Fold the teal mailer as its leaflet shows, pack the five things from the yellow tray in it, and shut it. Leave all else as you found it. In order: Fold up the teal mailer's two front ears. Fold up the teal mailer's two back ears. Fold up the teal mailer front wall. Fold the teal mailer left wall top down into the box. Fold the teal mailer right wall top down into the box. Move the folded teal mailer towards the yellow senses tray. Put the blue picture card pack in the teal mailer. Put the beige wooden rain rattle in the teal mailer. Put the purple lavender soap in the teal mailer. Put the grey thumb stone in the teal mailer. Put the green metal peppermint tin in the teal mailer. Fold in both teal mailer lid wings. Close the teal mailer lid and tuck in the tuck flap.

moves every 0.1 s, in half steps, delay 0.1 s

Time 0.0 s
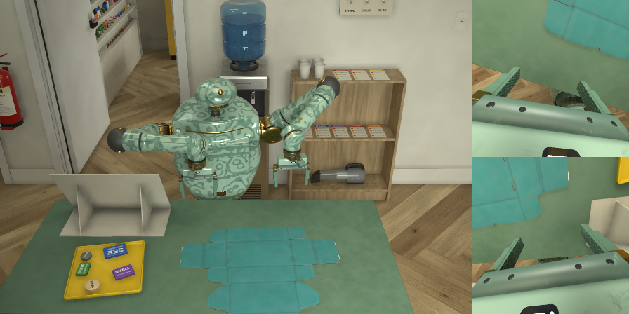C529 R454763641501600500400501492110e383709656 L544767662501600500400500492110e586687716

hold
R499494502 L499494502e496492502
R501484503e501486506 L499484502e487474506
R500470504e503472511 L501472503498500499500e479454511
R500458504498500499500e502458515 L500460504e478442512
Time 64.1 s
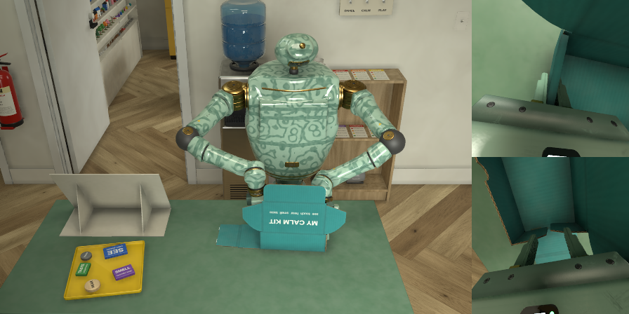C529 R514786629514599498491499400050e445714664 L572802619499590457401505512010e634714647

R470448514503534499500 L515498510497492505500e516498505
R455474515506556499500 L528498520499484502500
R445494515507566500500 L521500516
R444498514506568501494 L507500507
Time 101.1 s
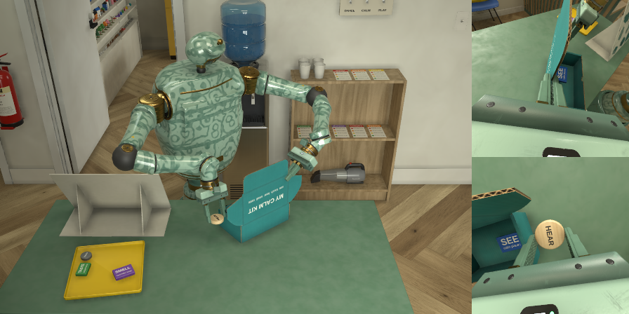C529 R476779629513597480416500445053e406708619 L537755654433556451441500581002e580712752

R610500581498496499500
R610500581499494497500
R609502582
R605502580501496498500
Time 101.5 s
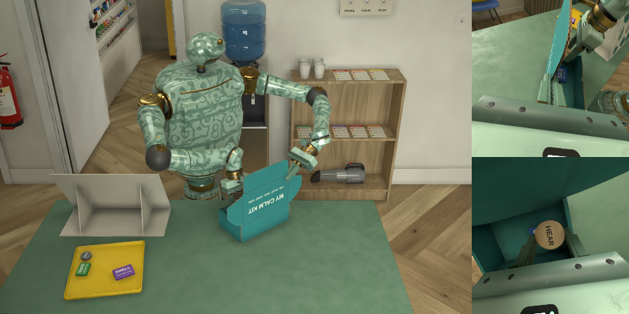C529 R499779645514597480418500443053e433710623 L537755654433556451441500581002e580712752

R601508575500496500500
R572542555
R537580531501498498500
R512604510
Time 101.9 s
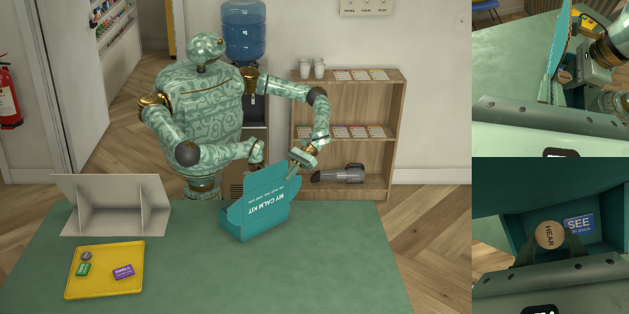C529 R517785659513597480419499442053e450717634 L537755654433555451441500581002e580712752

R502606501499498497500
R497580498
R495548497
R497522498
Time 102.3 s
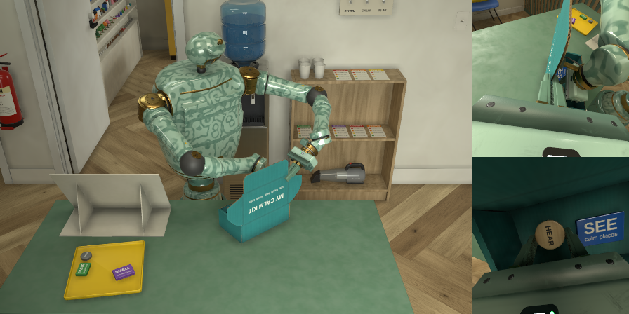C529 R518803659514597480419500441053e450727638 L537755654433556451441500581002e580712752

hold
hold
R498500499
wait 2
R498500499
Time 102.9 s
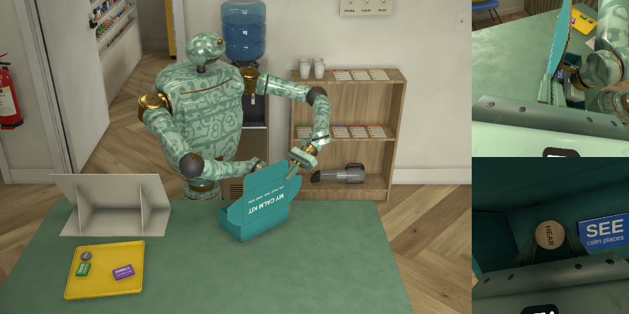C529 R518805659515597480419500441053e450728638 L537755654433556451441500581002e580712752

hold
hold
R498500499500500500515
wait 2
R499500502
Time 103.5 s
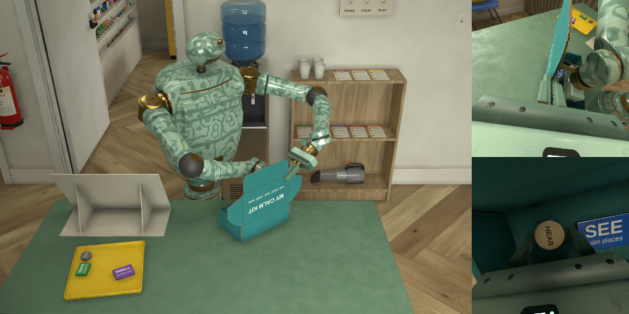C529 R517805659515597480419500441068e449728638 L537755654433556451441500581002e580712752

R499492502
R499450502
R499404497
R494380494
R481386486502502501505
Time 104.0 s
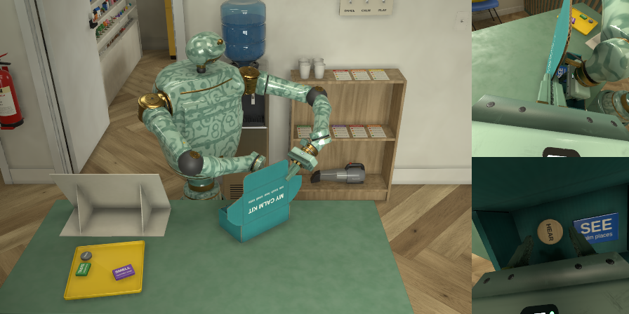C529 R517792659515597480419500441068e449719633 L537755654433556451441500581002e580712752

R442426457
R402466427501504503504
R379490410501504503500
R375496410502504501504
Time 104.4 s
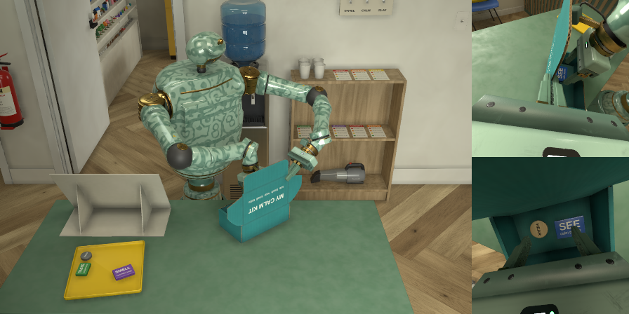C529 R506779651514597481419500442077e438712625 L537755654433556451441500581002e580712752

R377498411503504502500
R375498410502504504500
R373498409501504503500
R375500412501506503506
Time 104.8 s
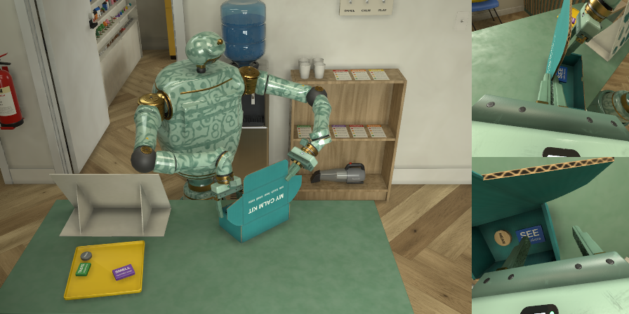C529 R478779630513597482417501444081e400709620 L537755654433556451441500581002e580712752

R375502417
R375506421502504501500
R375510429502506501500
R375514436501506503500
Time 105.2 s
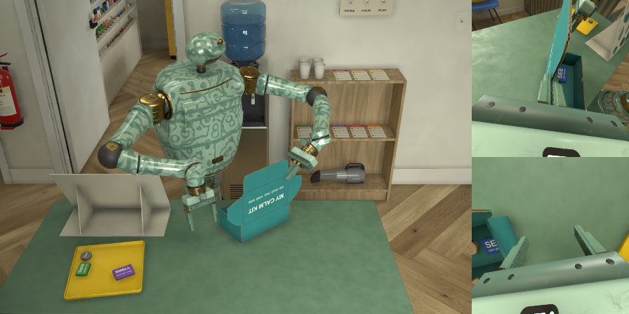C529 R452780613512598483415501447087e374706627 L537755654433556451441500581002e580712752

R375518440502504504500
R375518443502504501500
R376520446502506501500
R376520446501506503500
